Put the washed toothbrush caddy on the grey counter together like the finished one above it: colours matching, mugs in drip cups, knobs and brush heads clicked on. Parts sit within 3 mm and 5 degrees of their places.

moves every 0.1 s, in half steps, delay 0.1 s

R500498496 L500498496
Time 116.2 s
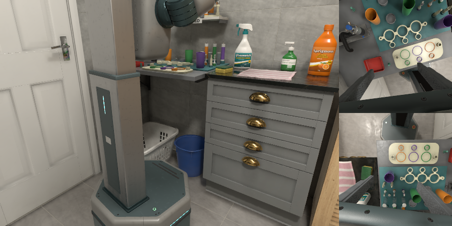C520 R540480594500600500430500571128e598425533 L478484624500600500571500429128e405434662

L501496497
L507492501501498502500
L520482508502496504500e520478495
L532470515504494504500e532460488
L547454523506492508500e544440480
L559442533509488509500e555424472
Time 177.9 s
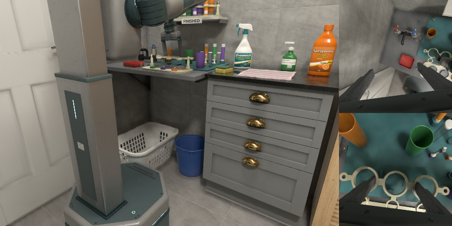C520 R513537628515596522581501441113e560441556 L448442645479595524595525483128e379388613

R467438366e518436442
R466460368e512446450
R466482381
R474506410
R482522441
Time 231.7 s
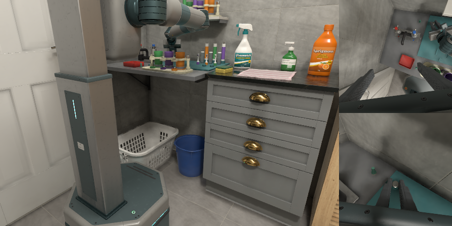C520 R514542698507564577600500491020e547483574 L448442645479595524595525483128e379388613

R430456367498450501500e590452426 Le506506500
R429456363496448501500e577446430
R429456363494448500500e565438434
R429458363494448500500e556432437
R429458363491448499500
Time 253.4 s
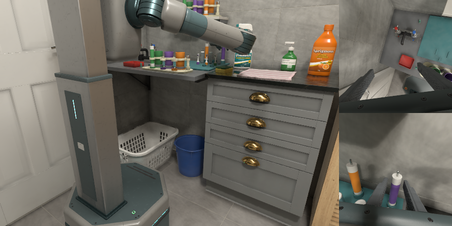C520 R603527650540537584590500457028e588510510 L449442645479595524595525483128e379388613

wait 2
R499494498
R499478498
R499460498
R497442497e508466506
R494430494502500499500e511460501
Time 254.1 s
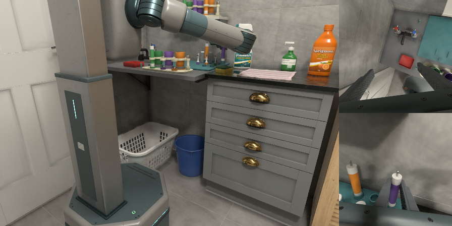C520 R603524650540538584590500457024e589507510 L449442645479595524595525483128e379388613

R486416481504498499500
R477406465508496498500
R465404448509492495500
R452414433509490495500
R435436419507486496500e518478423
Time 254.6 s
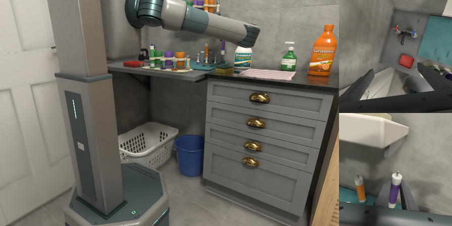C520 R600509646539535586591500459024e591501506 L449442645479595524595525483128e379388613

R419458408504482499500e516478416
R402474405500476500500e514476410
R387482405496472501500e511478413
R376486408494468502500e508474418
R367488413494464502500e505472427
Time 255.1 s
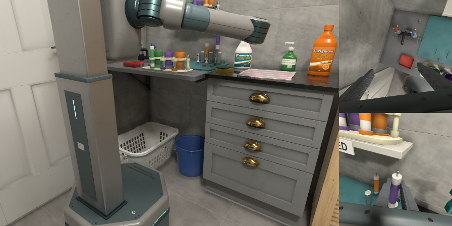C520 R583500627526532591596500472024e595496487 L449442645479595524595525484128e380388613

R362490419494458502500e502470432
R359490424494454502500e502466437
R361492430494450502500
R364492433496448499500
R370492439498448501500
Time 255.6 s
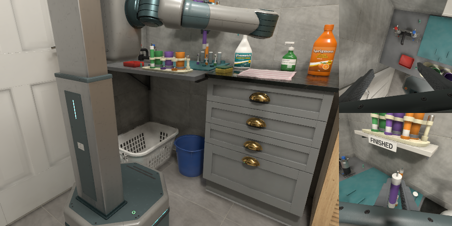C520 R559498613503536593600500497024e595491476 L449442645479595524595525484128e380389613

R376492444498448501500
R382492448498448501500e500470473
R385490452498448501500e500470487
R388490455500448500500e502472493
R390492456500448500500
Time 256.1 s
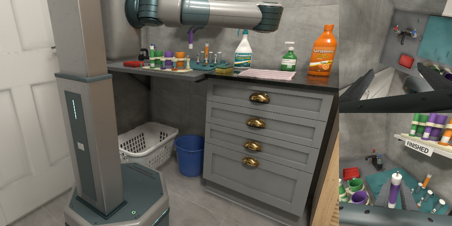C520 R535497602471538588595500531024e595486469 L449442645479595524595525483128e380388613

R395492457500446500500
R397494456500446500500
R397494458500446500500
R400498460500448500500
R400504462501448502500
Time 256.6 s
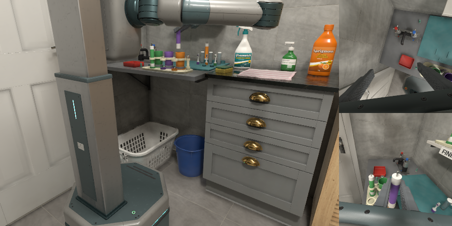C520 R513497592440538570576500565024e596484474 L449442645479595524595525483128e380388613

R403514465501448502500
R410528473501452502500
R422540484502456501500
R443548492502468501500
R463550497502480501500
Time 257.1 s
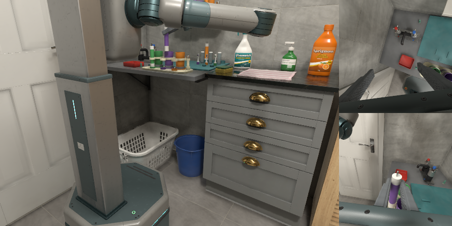C520 R497501587421538549553500585024e595491484 L449442645479595524595525484128e380388613

R480538498500490500500
hold
hold
hold
hold
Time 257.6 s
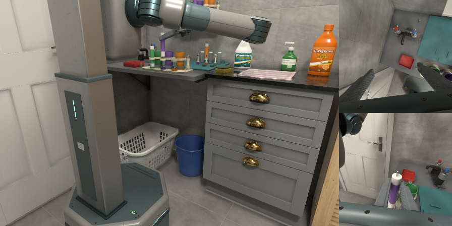C520 R493507587417537542545500589024e594497489 L449442645479595524595525483128e379388613

hold
R498502499
R498508501
R498514501
R498522501
R498544501e497520497
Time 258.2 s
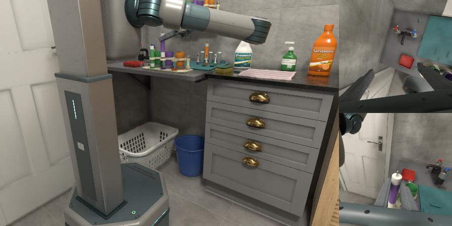C520 R493509587417537542545500589024e594499489 L449442645479595524595525484128e380388613

R498566501
R500574500
R499568498
R499550498
R498534499
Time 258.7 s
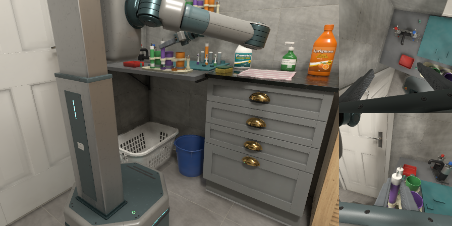C520 R493520587417537542545500589024e593504487 L449442645479595524595525484128e380389613

R498526499
R498520499
R498514499
hold
hold
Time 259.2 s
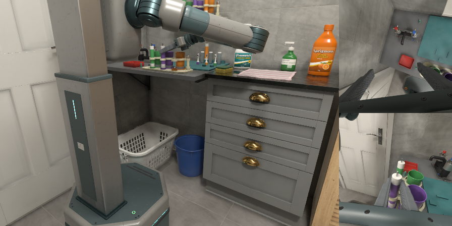C520 R493526587417537542545500589024e592507487 L449442645479595524595525483128e380388613

hold
R498500499500500500510
R498500499500500500509
hold
hold
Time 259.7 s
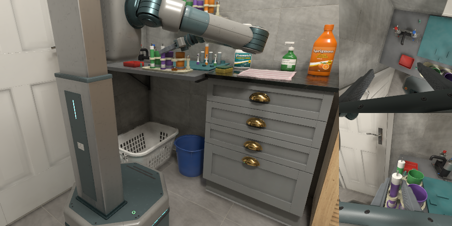C520 R493527587417537542545500589033e592507486 L449442645479595524595525483128e380389613

R498486499
R498468499
R498442499
R498416499
R502406501e512448513
R509414508500504500500
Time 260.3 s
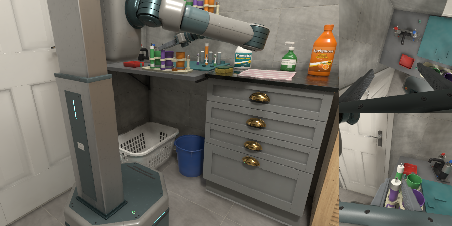C520 R493518587417537542545500589033e594501488 L449442645479595524595525484128e380388613

R524432522501512502500
R546454542502522501500
R572472564503534503500
R594490582503542503500
R605504591504546505500
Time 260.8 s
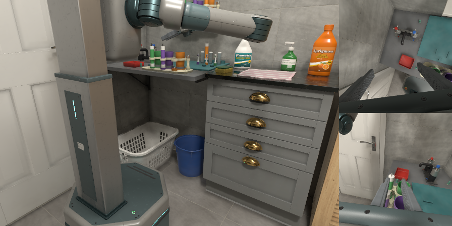C520 R501507595423536552556500583033e595495486 L449442645479595524595525483128e380388613

R611514596506550505500
R615520596506550505500e502490493
R617524596505552503500e502486501
R619526595505552503500e502486512
R619526593505552503500e499506517
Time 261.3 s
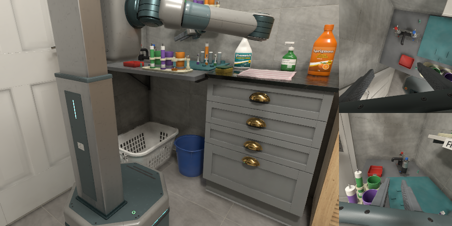C520 R521510612440533573578500563033e595494485 L449442645479595524595525484128e380389613

R619526593507552502500e494530527
R619526595507552502500
R619528595507552502500
R622528597507552502500
R622530597506552500500e465604563
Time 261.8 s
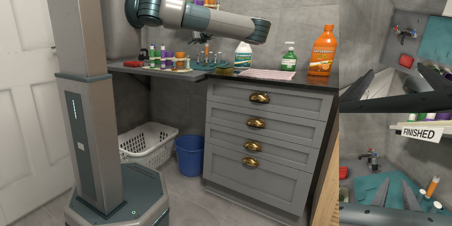C520 R544515631468529590594500533033e594500490 L449442645479595524595525483128e380388613

R620530599506552500500e460600573
R612530599506550500500e454592583
R601528599506544500500
R580524589504536499500
R555520575502524499500
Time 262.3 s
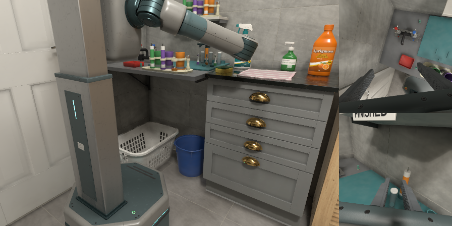C520 R567521651498525597600500502033e587517503 L449442645479595524595525483128e380388613

R529516554
hold
hold
hold
hold
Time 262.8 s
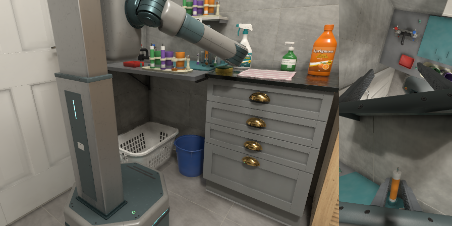C520 R574525661508525597600500492033e582523513 L449442645479595524595525483128e379388613

hold
R501502516502502499512
R502506533
R504508547
R504508547
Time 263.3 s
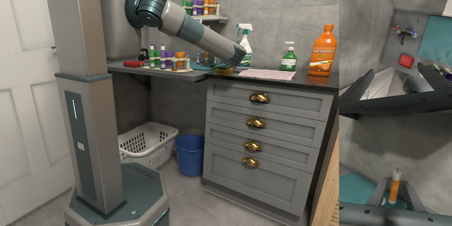C520 R575525664509524597600500491045e581524515 L449442645479595524595525484128e379388613

R502506535
hold
hold
hold
hold
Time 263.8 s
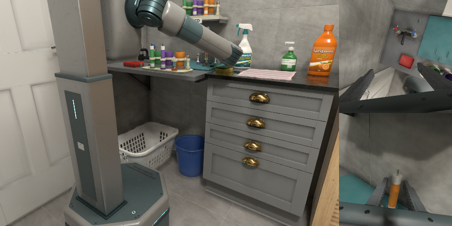C520 R575526670509524597600500491045e578524521 L449442645479595524595525483128e379388613

hold
R499498498500500500474
hold
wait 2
R498496499
R498484499
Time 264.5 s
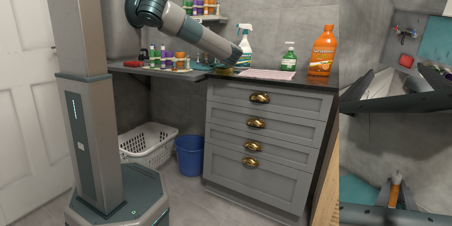C520 R575527670509524597600500491024e578524521 L449442645479595524595525484128e379388613

R498470499e510478505
R498458499
R499452496
R496448495
R495446489504498499500
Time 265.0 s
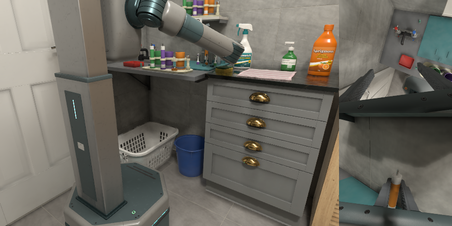C520 R575521670509524597600500491024e580521522 L449442645479595524595525484128e379389612

R485438479510496499500
R477432465515492500500
R469424453516486499500e521484458
R460418445516482499500e529468451
R453426437513476500500
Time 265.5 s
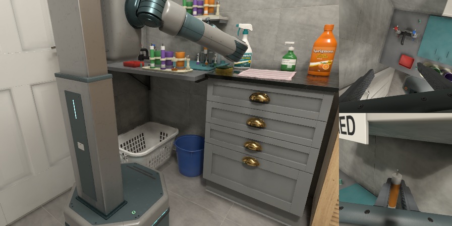C520 R572509665505517598600500495024e582518518 L449442645479595524595525483128e379388612

R444442425509472501500
R432462408504466501500
R422476394502460499500
R415488386498458499500e543394403
R415492386498458499500e542368404
